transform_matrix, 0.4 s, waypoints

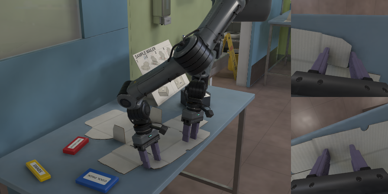R 196 174 870, 11 15 -98, 59 78 19, 49. L 343 368 869, -22 8 -97, 61 79 -8, 49. Base. Camera 252 1482 1574, 9 -92 -37, -100 -9 -2
right matrix: -0.800 0.589 0.114 0.196 0.600 0.785 0.154 0.174 0.001 0.192 -0.981 0.870; gripper: 0.049
left matrix: -0.759 0.612 -0.224 0.343 0.611 0.787 0.081 0.368 0.226 -0.076 -0.971 0.869; gripper: 0.049
base: 0.000 0.000 0.000

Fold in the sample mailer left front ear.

right matrix: -0.801 0.585 0.123 0.196 0.598 0.784 0.165 0.173 0.000 0.206 -0.979 0.864; gripper: 0.048
left matrix: -0.692 0.648 -0.318 0.337 0.664 0.744 0.070 0.361 0.282 -0.163 -0.946 0.889; gripper: 0.048
